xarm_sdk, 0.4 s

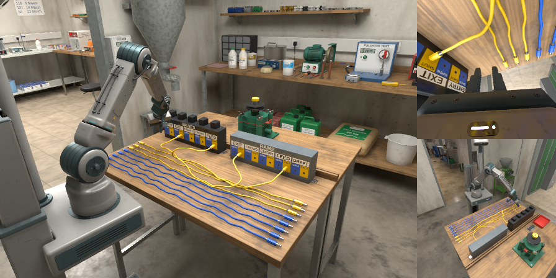R 545 347 100, 12 48 -87, -97 25 1, 22. Base. Camera -186 -860 664, 61 68 -41, 73 -68 -4
arm.set_servo_cartesian([544.6, 347.3, 99.9, 179.6, 29.7, -104.7])
arm.set_gripper_position(172)
base.move(0.0, 0.0, 0.0)

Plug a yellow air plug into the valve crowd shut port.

arm.set_servo_cartesian([516.0, 426.8, 69.6, 179.2, 29.9, -88.0])
base.move(0.1, 0.0, 0.0)
